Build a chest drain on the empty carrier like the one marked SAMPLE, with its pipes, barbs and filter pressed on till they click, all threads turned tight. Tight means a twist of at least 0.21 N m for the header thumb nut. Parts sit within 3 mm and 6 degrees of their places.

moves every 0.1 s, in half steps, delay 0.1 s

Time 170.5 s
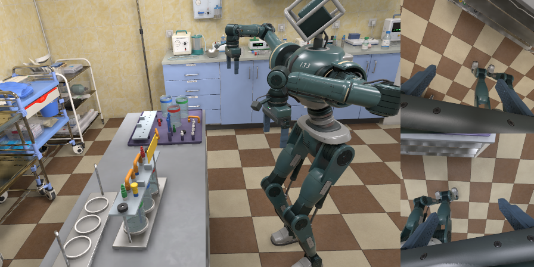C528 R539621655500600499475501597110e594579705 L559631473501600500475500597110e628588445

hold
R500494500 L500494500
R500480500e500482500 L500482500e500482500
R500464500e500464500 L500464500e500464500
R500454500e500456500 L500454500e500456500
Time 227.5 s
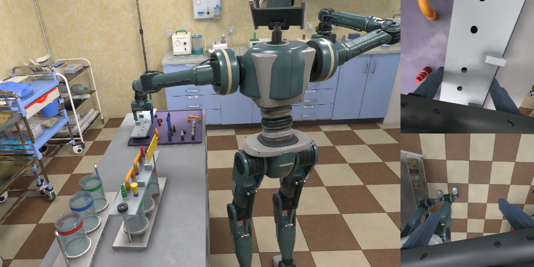C528 R651606631499600500597501524110e700565576 L413679621500600499400500502079e442601558

L470434424500508500500
L465442416500512500500
L467448412500514498500
L465450410500514498500
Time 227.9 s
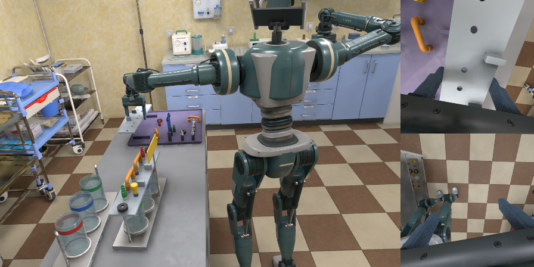C528 R651606631499600500597501524110e700565576 L406665604499600499401499510079e438594541

L465454410500516500500
L465456410500518500500
L463456410500518500500
L463458406500516500500
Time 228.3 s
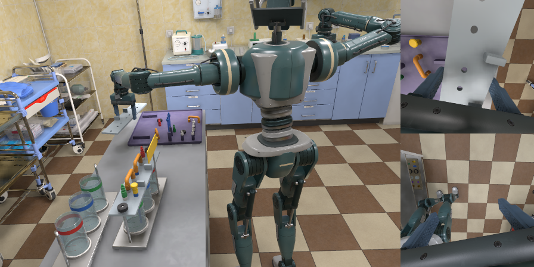C528 R651606631499600500597501524110e700565576 L397654582500600500403500525079e440589521

L463460408500516500500
L463460406500516500500
L463462406500516500500e514496454
L463466406500514500500e516498460
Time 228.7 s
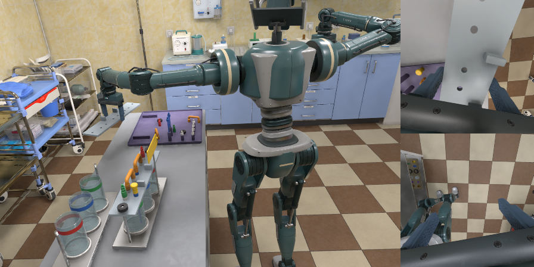C528 R651606631499600500597501524110e700565576 L390646564500600500406500535079e442586512

L463474410500512500500e514498468
L472490426500508500500
L482504450500504500500
L490506474
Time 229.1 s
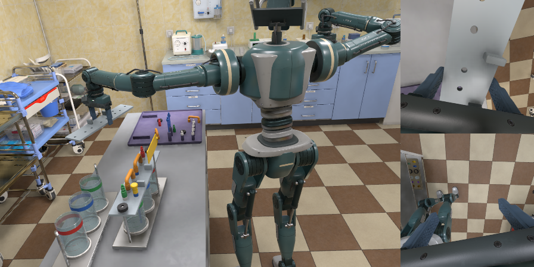C528 R651606631499600500597501524110e700565576 L383643545500600501410500543079e446586504

hold
hold
hold
B498501504
B493504515
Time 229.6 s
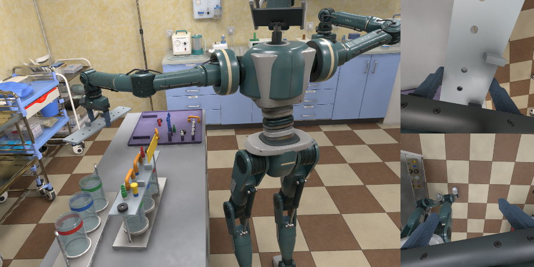C528 R651606631499600500597501524110e700565576 L383643544500600500410500543079e446585504

B486507530
B480511545
B474513557
B470515565
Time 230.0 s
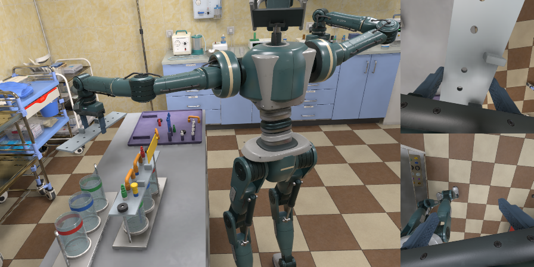C528 R642606632499600500595501532110e695565580 L381643522500600500406500535079e448585487

B469515569
B469515568
B471514564
B475513557
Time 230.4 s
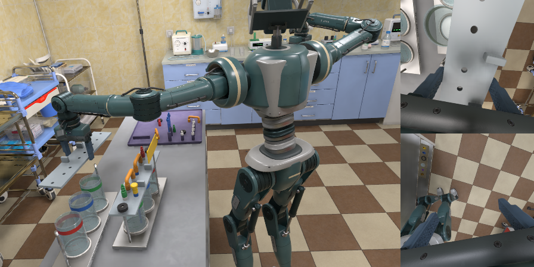C528 R619606628499600500586501551110e682565589 L386643468500600500401500515079e458585448

B480510545
B486507530
B494504515
hold
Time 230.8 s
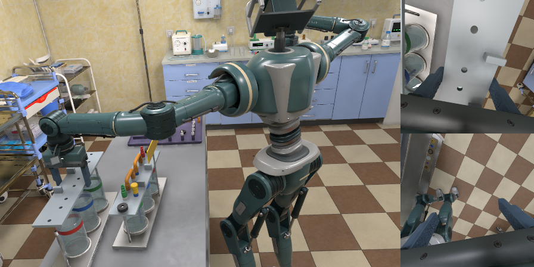C528 R603606623500600500578501563110e671565594 L397643430500600501400500500079e471585421

hold
hold
hold
hold
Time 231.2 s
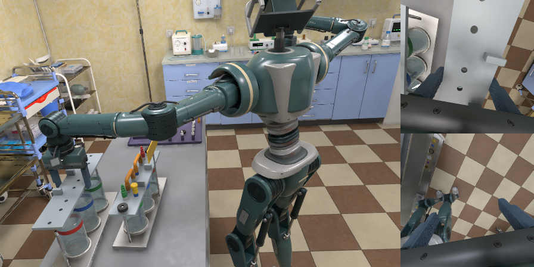C528 R603606624499600500578501563110e671565594 L397643431500600500400500500079e471585421

hold
L500498500
hold
hold
L506510502
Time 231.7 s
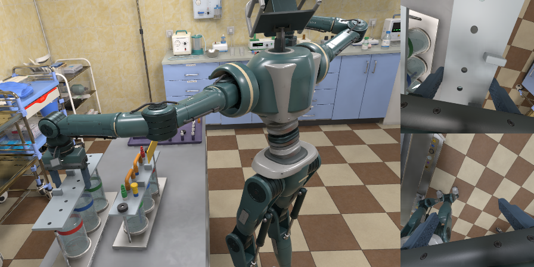C528 R603606623499600500578501563110e671565594 L397643431500600500400500500079e471585421

L512518502498500500500
L510514500
hold
hold
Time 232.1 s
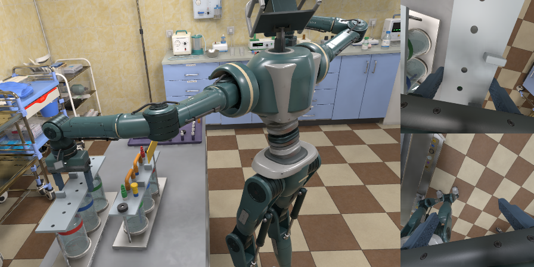C528 R603606623499600500578501563110e671565594 L398646431500600499400500500079e472585420

hold
L500500502
L500504502500500498500
L500508502
L500510502
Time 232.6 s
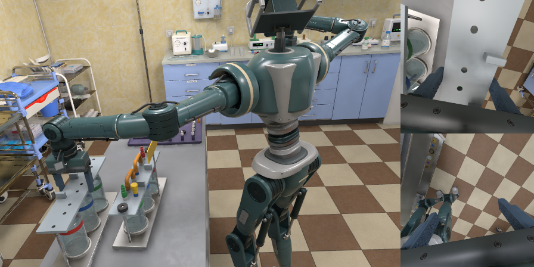C528 R603606623499600500578501563110e671565594 L398647431501600499400501500079e471585421

L500510502
L500508502
L500508502
L500510500
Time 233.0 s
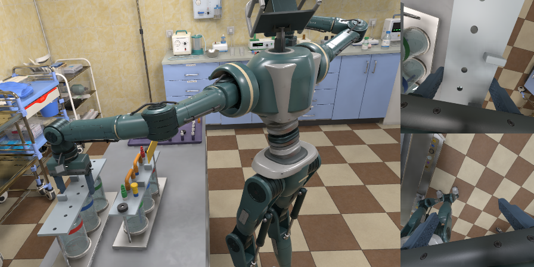C528 R603606623499600500578501563110e671565594 L398649432501600500400501500079e471585421

L500510500
L500508500
L500508502
L500510500
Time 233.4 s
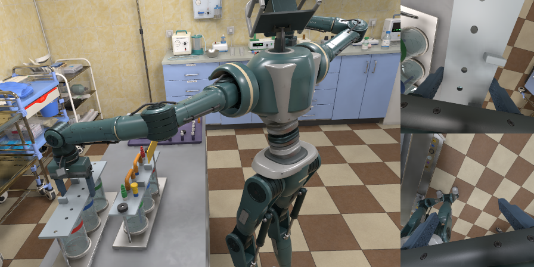C528 R603606623499600500578501563110e671565594 L398652432501600500400501500079e471586421

L500510500
L500508500
L500508500
L500510500
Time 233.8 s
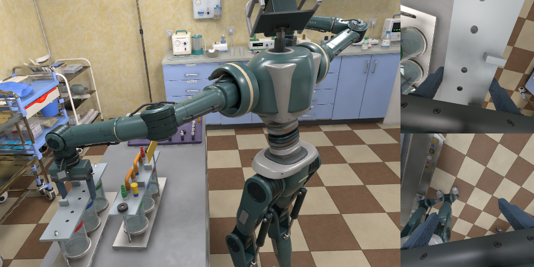C528 R603606623499600500578501563110e671565594 L398654432501600500400501500079e470586421

hold
L502496500
hold
L500498500
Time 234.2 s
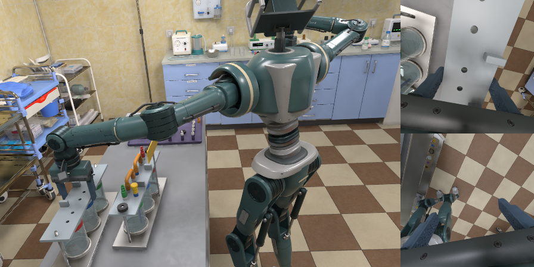C528 R603606623499600500578501563110e671565594 L398655431501600499400501500079e470586422

hold
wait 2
L500500500500500500517
hold
hold
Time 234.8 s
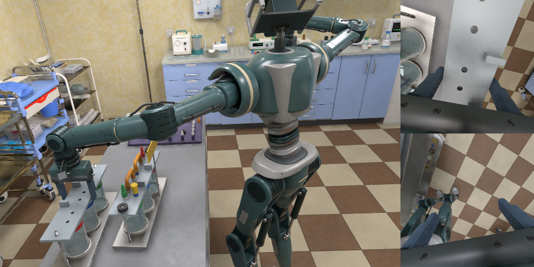C528 R603606623499600500578501563110e671565594 L398655431501600499400501500086e470586422

hold
L500496500
L500486500
L504470506
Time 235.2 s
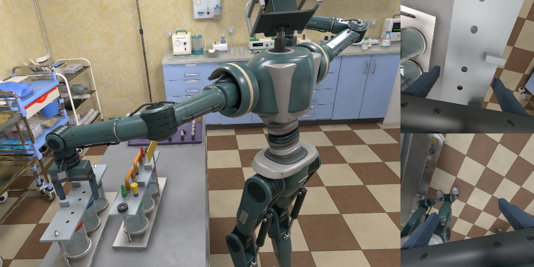C528 R603606623499600500578501563110e671565594 L398654432501600499400501500096e470586422

L510448524
L516436544
L526446568
L533464588500500498500
